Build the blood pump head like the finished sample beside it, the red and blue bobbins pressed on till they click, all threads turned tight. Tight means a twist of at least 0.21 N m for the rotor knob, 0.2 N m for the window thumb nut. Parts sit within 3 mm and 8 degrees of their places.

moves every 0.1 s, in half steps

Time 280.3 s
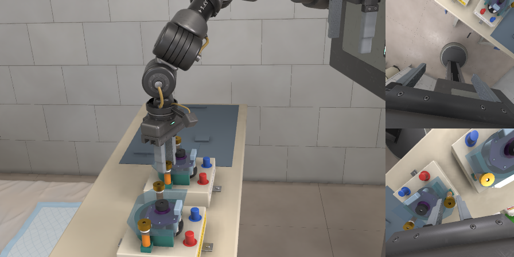C525 R478631482500600500453500412031e514533528 L570557463500600500483500599110e576477397

hold
R498500501500500500469
hold
hold
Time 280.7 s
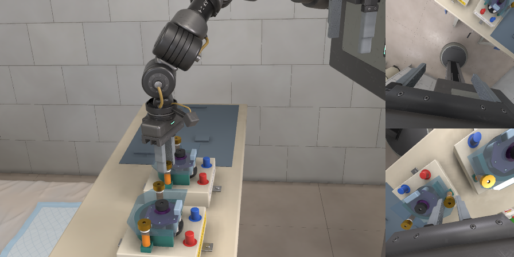C525 R478631482500600500455500411025e514533528 L570557463500600500483500599110e576477397

hold
hold
hold
R502500499500548500500
R502500499500594500500
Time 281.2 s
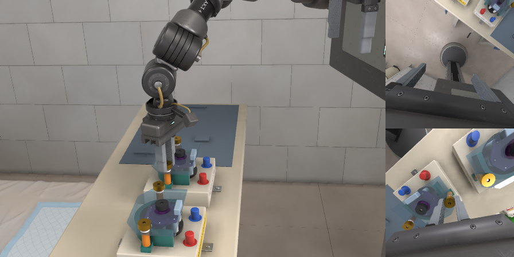C525 R478631482500600500444500417025e514534528 L570557463500600500483500599110e576477397

R502500499498612501500
R502500499498614501500
R502500499498618501500
R502500499500614500500
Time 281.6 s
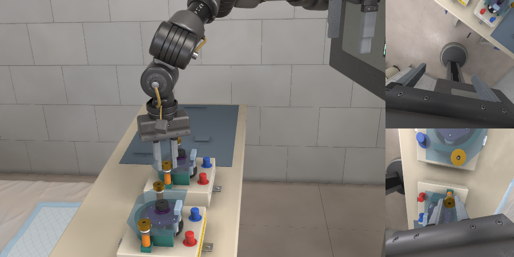C525 R478631483499600500401500485025e513539530 L570557463500600500483500599110e576477397

R499500498498614501500
R499500498498616501500
R499500498498614501500e497510502
R499500498498616501500e503500500
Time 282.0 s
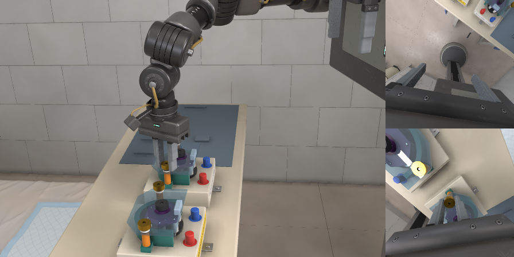C525 R478631483500600500422499563025e512544530 L570557463500600500483500599110e576477397

R499500498498616501500e501498502
R499500498500614500500e499500498
R499500498500616500500e500500497
R500500500500616500500e502502499
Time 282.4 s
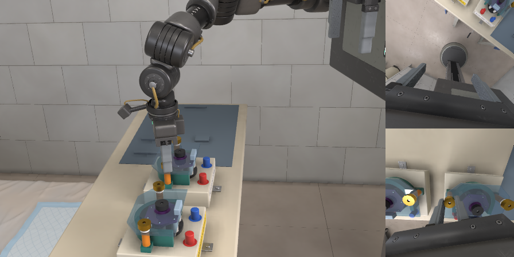C525 R478631482500600500495500600025e512544530 L570557463500600500483500599110e576477397

R500500500498614501500e498498501
R500500500498614501500e498496501 Le498498501
R500498500500614500500e497500500
R500498500500616500500e497504500
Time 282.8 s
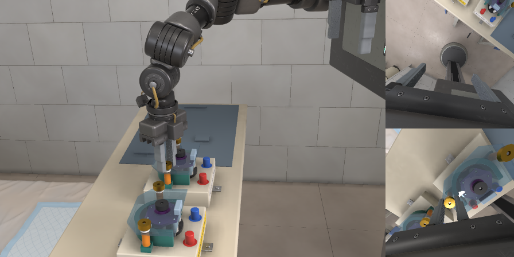C525 R478631482500600500571500571024e512544530 L570557463500600500483500599110e576477397

R500498500500614500500e502498499
R500498500500614500500e499496498
R500498500500616500500e497498500
R500498500500616500500e497500500
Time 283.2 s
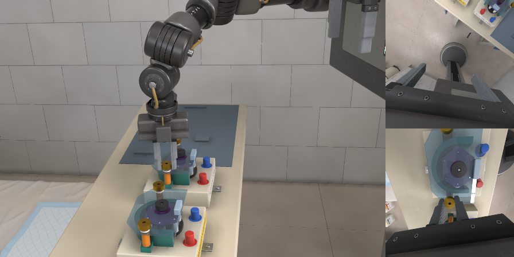C525 R478631482500600500600500495023e512543530 L570557463500600500483500599110e576477397

R500498500498614501500e500498503
R500498500498614501500e498498501 Le502502499
R500498500498614501500e500498503
R500498500498616501500 Le506508498
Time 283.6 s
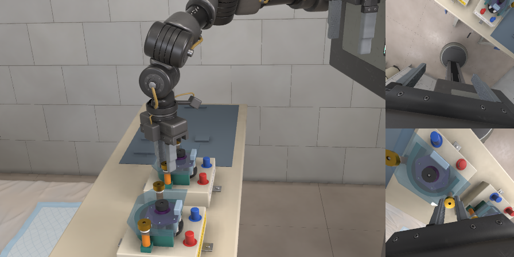C525 R478631482500600500571500430023e512544530 L570557463500600500483500599110e576476398

R500498500500616500500e500516500
R500498500500608500510
R500498500500566500508
R500498500500528500500
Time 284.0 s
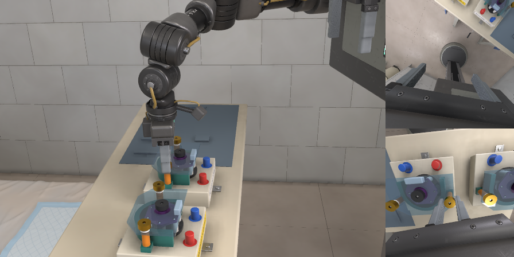C525 R478631482500600500501500400026e512547530 L570557463500600500483500599110e576477397

hold
hold
hold
hold
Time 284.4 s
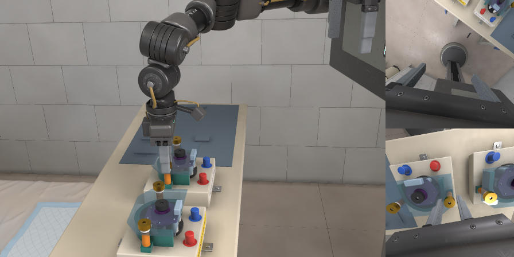C525 R478631482500600500496500400031e512547530 L570557463500600500483500599110e576477397

hold
hold
R500500500500452500500
R500500500500406500500
R500498500500388500500e498472501
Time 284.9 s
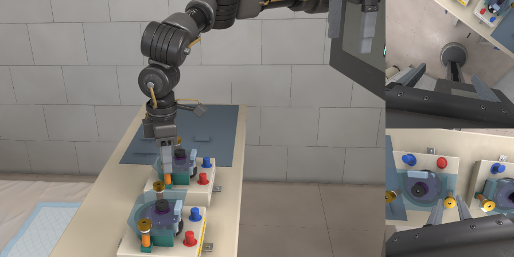C525 R478631482500600500528500404031e512546530 L570557463500600500483500599110e576477397

R500498500500386500500
R503500500500386500500
R503500500500386500500
R500498500500386500500
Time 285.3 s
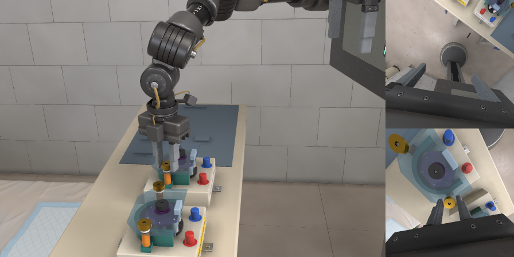C525 R478631482500600500590500456031e512540530 L570557463500600500483500599110e576477397

R500498500500384500500
R500500500500384500500e505488493
R500500500500384500500e500500500
R500500500500386500500
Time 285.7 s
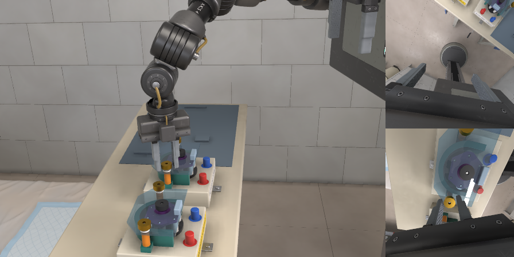C525 R478631482500600500592500538031e513538529 L570557463500600500483500599110e576477397

R498500501500386500500e500498500
R500500500501386502500e500500500
R500500500500388500500e500500500
R500498500500386500500e500502500
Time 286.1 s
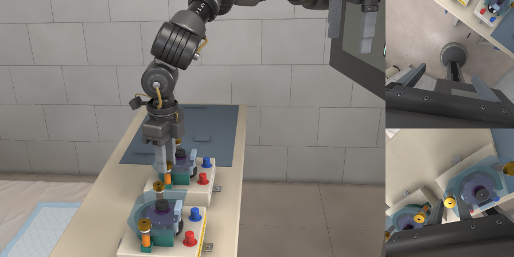C525 R478631482500600500535500594031e513537529 L570557463500600500483500599110e576477397

R500498500500386500500e500502500
R501500502500386500500e500500500
R500500503500386500500e500500500
R500500500500384500500e500500500
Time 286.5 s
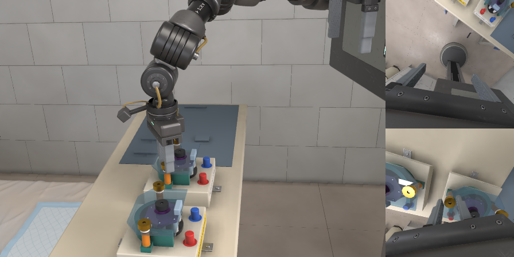C525 R478631482500600500453500588031e513537529 L570557463500600500483500599110e576477397

R500500500500386500500e500500500
R500500500500384500500e498504501
R500500500500386500500
R500500500500384500500e500500500
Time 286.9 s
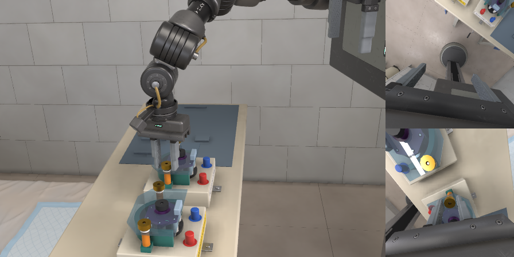C525 R478631482500600500406500535031e513537529 L570557463500600500483500599110e576477397

R501500502501384502500e500502500
R501500502500386500500e500502500
R500498500500384500500e500500500
R500500500500384500500
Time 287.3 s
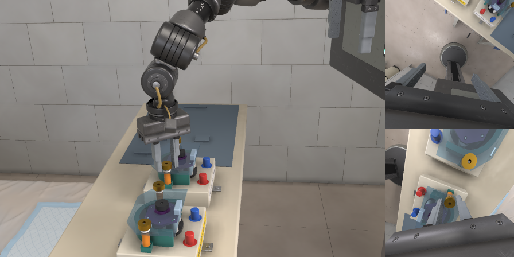C525 R478631482500600500411500454031e513537530 L570557463500600500483500599110e576477397

R500500500500392500500
R500498500502432499500
R500498500500474500500
R500500500
